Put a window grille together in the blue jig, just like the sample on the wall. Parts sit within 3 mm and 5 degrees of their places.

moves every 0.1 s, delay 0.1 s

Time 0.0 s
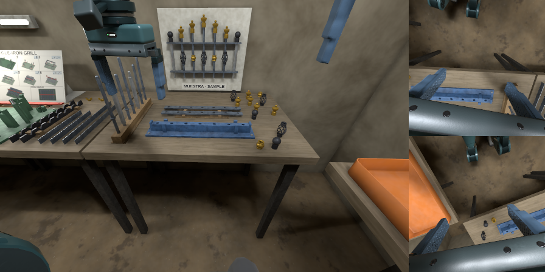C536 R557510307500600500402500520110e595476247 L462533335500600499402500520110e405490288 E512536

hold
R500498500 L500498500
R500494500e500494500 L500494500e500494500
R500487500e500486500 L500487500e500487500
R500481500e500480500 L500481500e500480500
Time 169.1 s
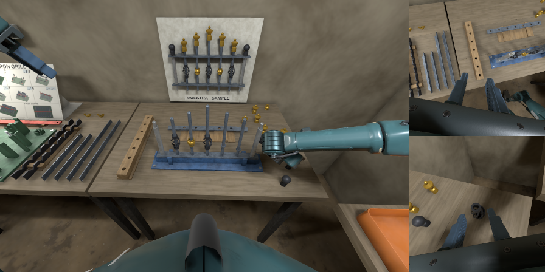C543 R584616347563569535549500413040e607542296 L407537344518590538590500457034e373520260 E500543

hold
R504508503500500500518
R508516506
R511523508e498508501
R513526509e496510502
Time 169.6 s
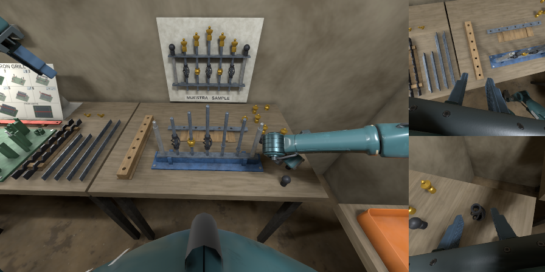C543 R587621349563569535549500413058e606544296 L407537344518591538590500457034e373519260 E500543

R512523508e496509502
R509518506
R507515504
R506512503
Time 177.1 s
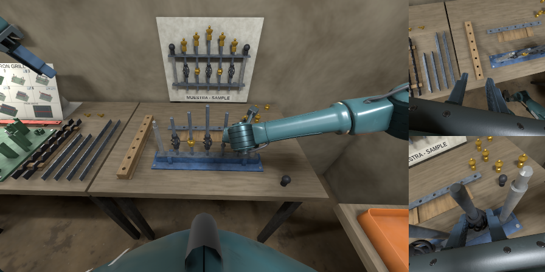C543 R535605359520570569596501472033e590537306 L407537344518591538590500457034e373519260 E500543

R500512500
R500506500
hold
hold
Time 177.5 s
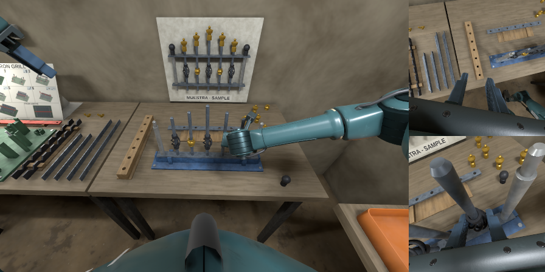C543 R535608359520569569596501472033e590539306 L407537344518590538590500457034e373519260 E500543

hold
R500500500500500500500
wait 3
R500500500500500500515
hold
hold
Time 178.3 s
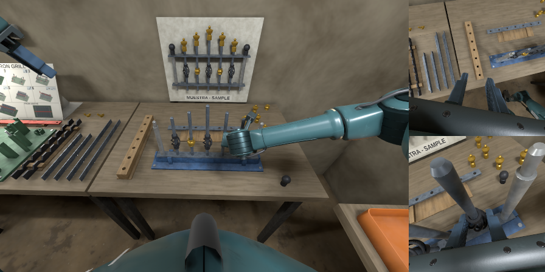C543 R535608359520569569596500472041e590539306 L406537344518591538590500457034e373519260 E500543

hold
R499500497
R497498490
R495492482
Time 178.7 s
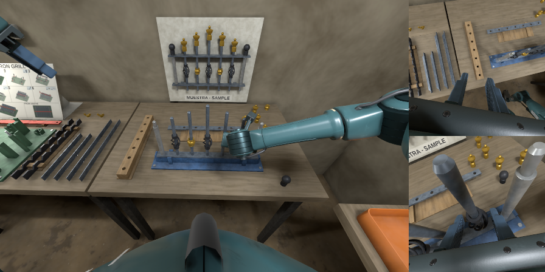C543 R534608358520569569596500472048e590539306 L407537344518591538590500457034e373519260 E500543

R493481477500499500500
R494468479499498500500
R497455488499498500500e507473495
R499448498500498500500e509468493
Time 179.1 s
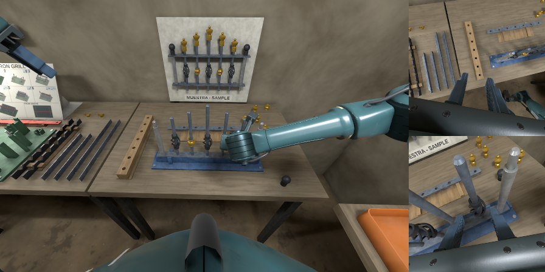C543 R532598349518570569597501474048e592532305 L407537344518590538590500457034e373519260 E500543

R501445503500497500500e510468490
R506448507500496499500
R513452515500496500500
R522461525500496500500
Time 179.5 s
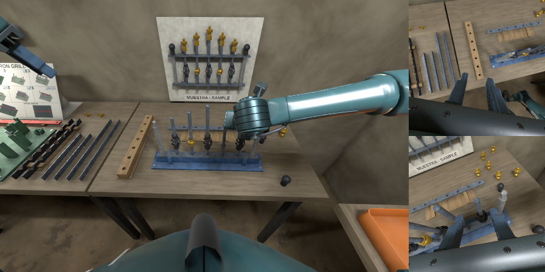C543 R534576351515569571598500479048e598520300 L407537344518591538590500457034e373519260 E500543

R530473533500497500500
R534485538500497500500
R536495540500497500500e518503487
R537500541500497500500e514504490
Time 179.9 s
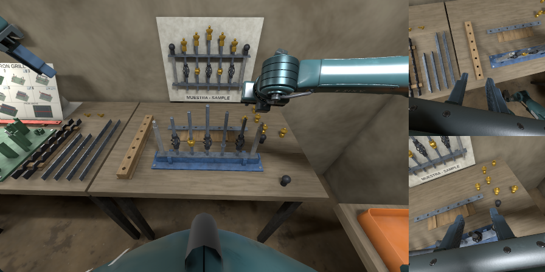C543 R546566366512569571599500484048e607520293 L407537344518590538590500457034e373519260 E500543

R537501541500497500500e510506493
R536504540500496500500e507508496
R535511539500496500500
R531521534501496500500
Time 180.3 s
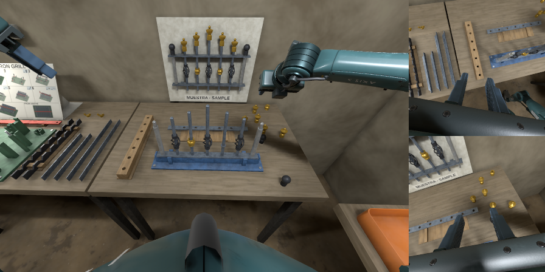C543 R561567383508570571599500489048e610523291 L407537344518590538590500457034e373519260 E500543

R524535526501496500500
R516546518500496500500
R508552509500497500500
R502552503500497500500e497519504
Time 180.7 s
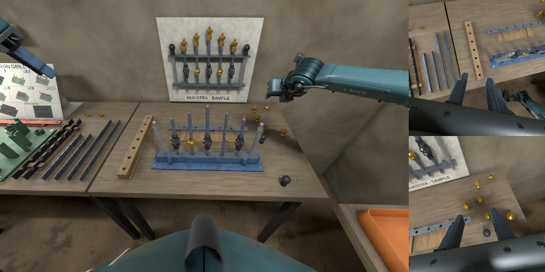C543 R571583393504570572600500494048e610532293 L407537344518591538590500457034e373520260 E500543

R499546500500497500500
R498537500
R499527500500499500500
R500517500
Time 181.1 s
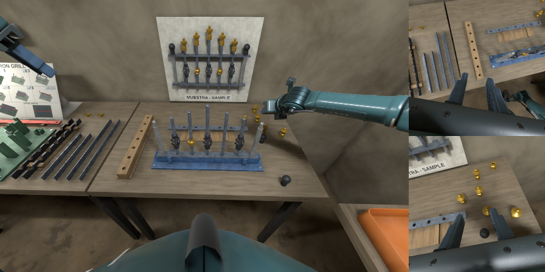C543 R571600393502570572600500497048e608538295 L406537344518590538590500457034e373519260 E500543

hold
hold
hold
hold
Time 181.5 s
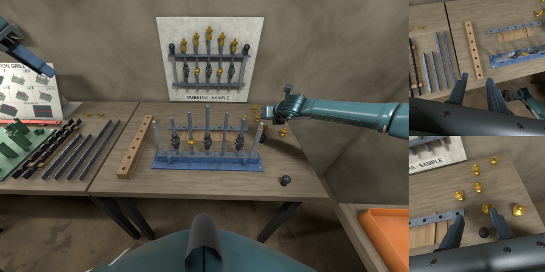C543 R571603393501570572600500498048e608539295 L407537344518590538590500457034e373519260 E500543

B502499500
B509496500
R500501500 B520491500
B532486500
R501503502500499500500 B543481500
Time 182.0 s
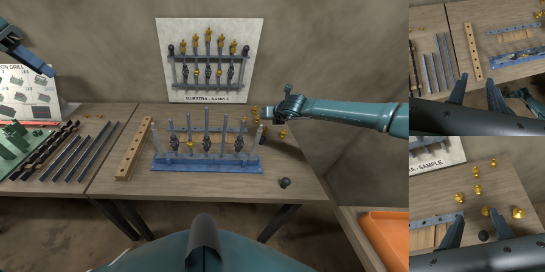C543 R571603394501569572600500498048e609540298 L407536344519590539590500457034e374519263 E500543

B551478500
R500501501500500500500 B557475501
B559474501
B559474501
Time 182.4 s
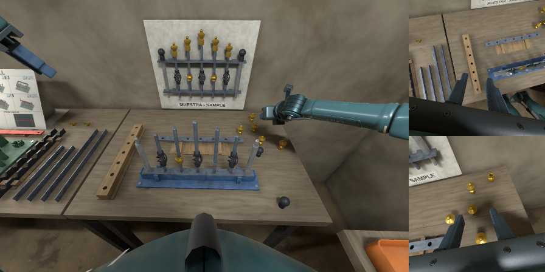C543 R571603393501569572600500498048e609540298 L407537344518590538590500457034e374519263 E500543

B557474500
B553477500
B545480500
B536484500
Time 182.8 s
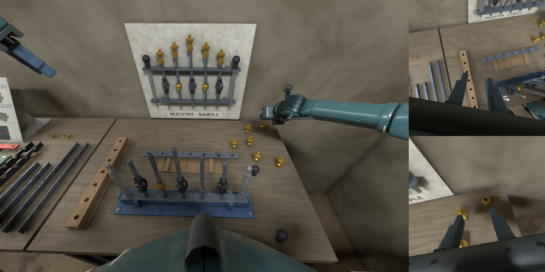C543 R570603393501570572600500498048e608540297 L406537344518591538590500457034e374519262 E500543

B524489500
R500498498 B513495500
hold
hold
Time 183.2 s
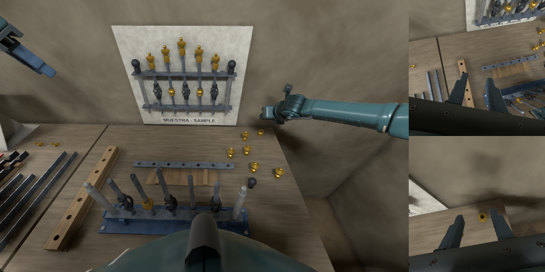C543 R570603393501570572600500498048e608539294 L406537344518591538590500457034e373519260 E500543

hold
hold
hold
hold
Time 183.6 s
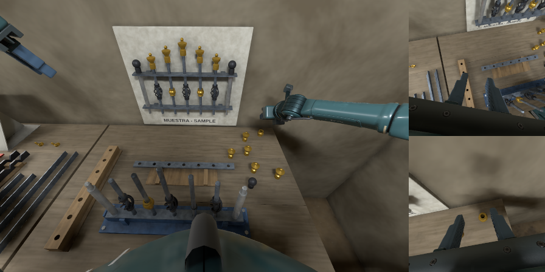C543 R571603393501569572600500498048e608539295 L407537344518591538590500457034e373519260 E500543

R500501500
R501507499
R502515499
R501525499
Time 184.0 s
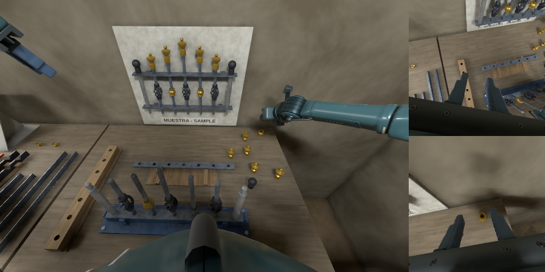C543 R571606393501569572600500498048e608541295 L407537344518590538590500457034e373519260 E500543

R500531499
R499532500
R500529500
R500523500e493510504
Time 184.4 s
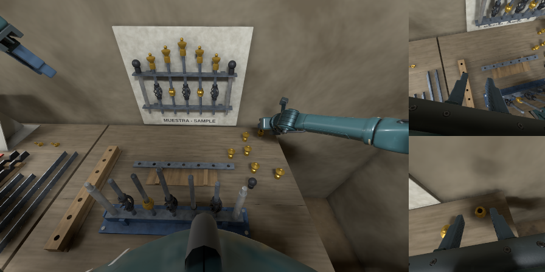C543 R571619393501570572600500498048e605549296 L407537344518591538590500457034e373519260 E500543

R500515500
R500507500
hold
hold
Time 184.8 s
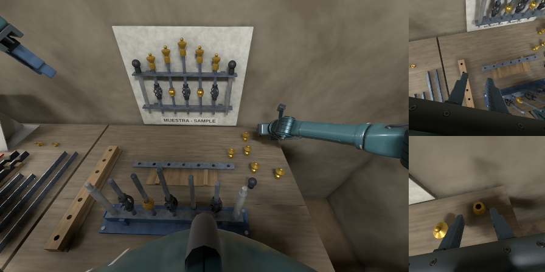C543 R571623393501570572600500498048e604550297 L407537344518591538590500457034e373519260 E500543

hold
hold
hold
R500499500
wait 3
R501504505
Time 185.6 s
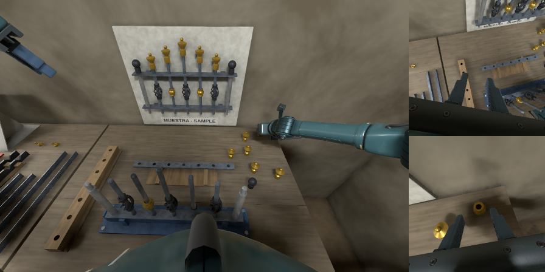C543 R571623393501570572600500498048e604550297 L407537344518591538590500457034e373519260 E500543

R502509511
R502513514
R502515514
R501514512
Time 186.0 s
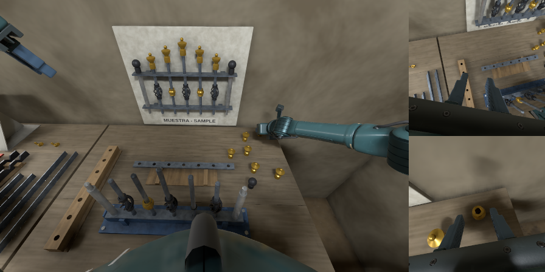C543 R572628398501570572600500498048e599553300 L407537344518591538590500457034e373519260 E500543

R500512510
R500511508
R501509506
R500506503
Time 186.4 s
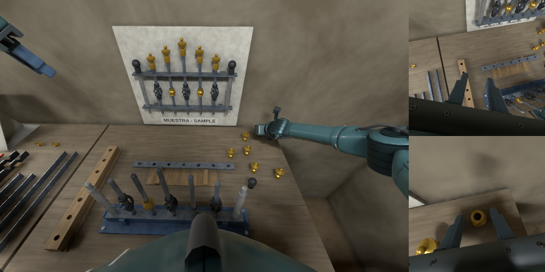C543 R572633402501570572600500498048e594557302 L407537344518591538590500457034e373519260 E500543

hold
hold
hold
R501500500501500500460
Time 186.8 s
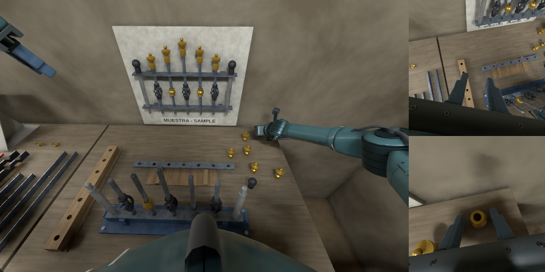C543 R572633402501570572600500498048e593557302 L407537344518590538590500457034e373519260 E500543

R500500500501500500460
R500500500500500500460
R500500500500500500463
hold
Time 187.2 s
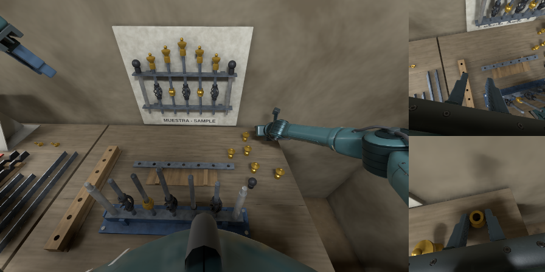C543 R572633402501569572600500498030e593557302 L407537344518591538590500457034e373519260 E500543

R500500500
R500495500
R500486500
R496475496
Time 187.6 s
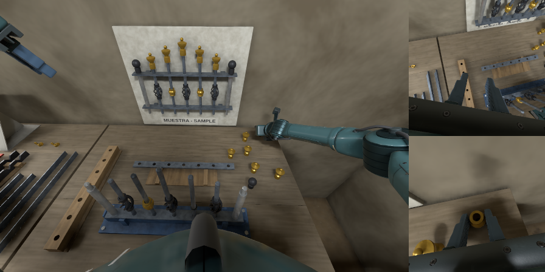C543 R572631402501569572600500498030e594556301 L407537344518591538590500457034e373519260 E500543

R489467488499500500500e518476494
R480466478499499500500e519476494
R472469469e519480491
R467473464500498500500e518486489
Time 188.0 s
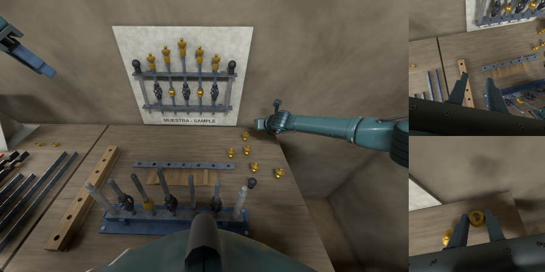C543 R565617393501570572600500499030e602547298 L407537344518591538590500457034e373519260 E500543

R465473463500498500500e513487492
R465475462500498500500e507488496
R464474462
R464473462500498500500
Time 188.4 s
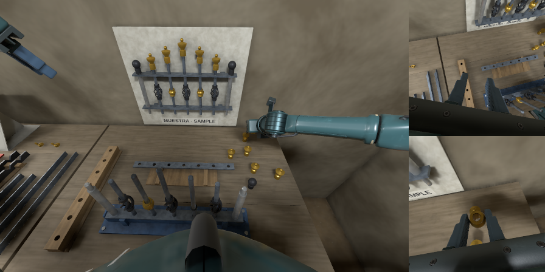C543 R550607377499569572600500502030e606543296 L407537344518591538590500457034e373520260 E500543

R465473462
R465474462499498500500
R464474462e491488508
R464473462500498500500e486485510
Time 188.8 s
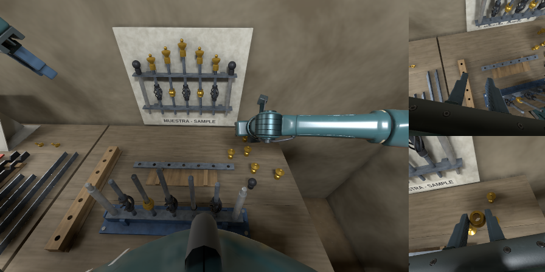C543 R535595361497569572600500504030e605539297 L406537344518591538590500457034e373520260 E500543

R464473463
R464473463500498500500
R464475462
R464473462500498500500e470486515
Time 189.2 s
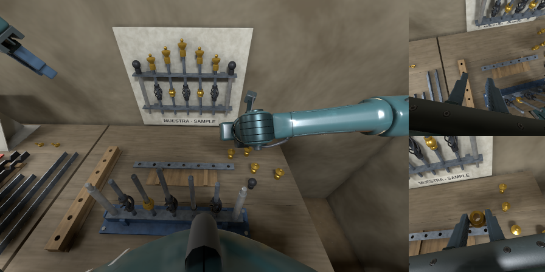C543 R521584345495569572600500507030e597533303 L407537344518591538590500457034e373520260 E500543

R464473462e467482515
R465473463500498500500e463481513
R465473462
R467475465500499500500
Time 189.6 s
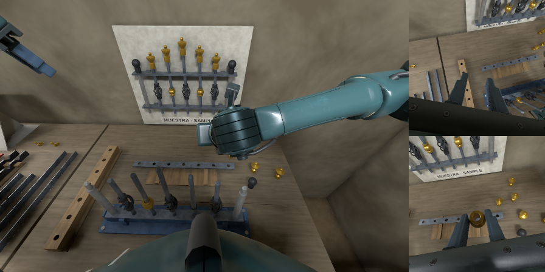C543 R506571329493569572600500509030e581525308 L406536344518591538590500457034e373519260 E500543

R470478469500499500500e461482507
R477482475e469476502
R484487483500499500500e478477498
R491493490e488487498
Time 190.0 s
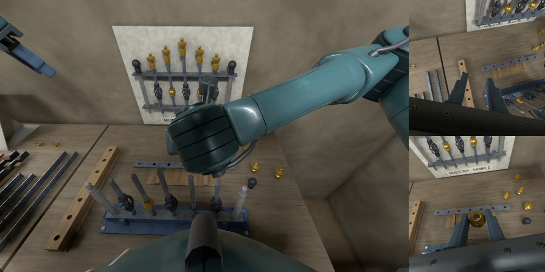C543 R496564318492569572599500511030e568517309 L407537344518590538590500457034e373519260 E500543

R496497496e496496500
Re500499500
hold
hold
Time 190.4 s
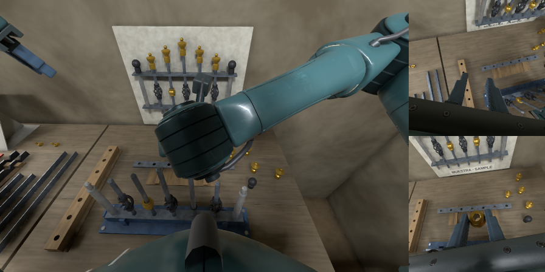C543 R495563317492569572599500511030e566515309 L406536344518591538590500457034e373519260 E500543

B495500500
B483501500
B468501500
B454501500
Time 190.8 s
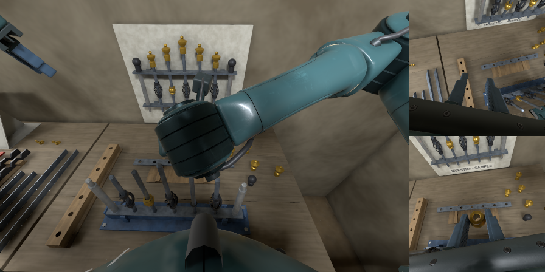C543 R495563317492570571599500511030e566515308 L407537344518591538590500457034e373519259 E500543

R500499497 B447501501
B447501501
B456501500
B470501500
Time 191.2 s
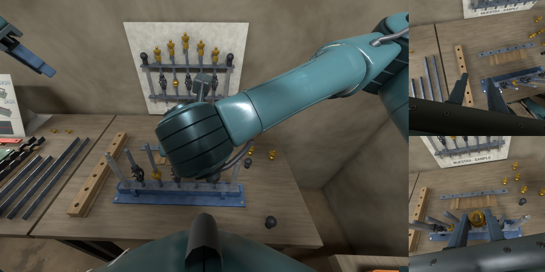C543 R495563318492569572599500511030e566515310 L407536344518590539590500457034e373519261 E500543

B488500500
hold
hold
hold
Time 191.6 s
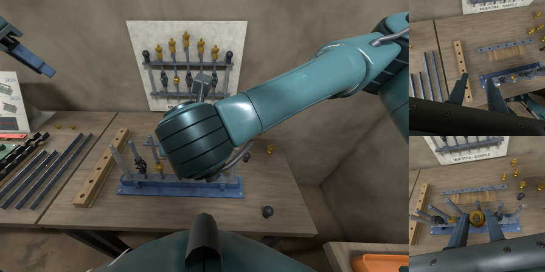C543 R495564317492569572599500511030e566515309 L407537344518591538590500457034e373519259 E500543

hold
hold
hold
R500499508
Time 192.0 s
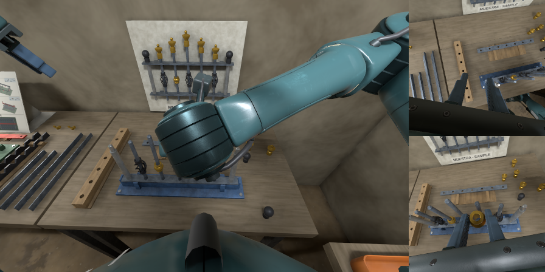C543 R495563317492569572599500511030e566515309 L407536344518591538590500457034e373519260 E500543

R499497515
R499498522
R499499524
R499503520
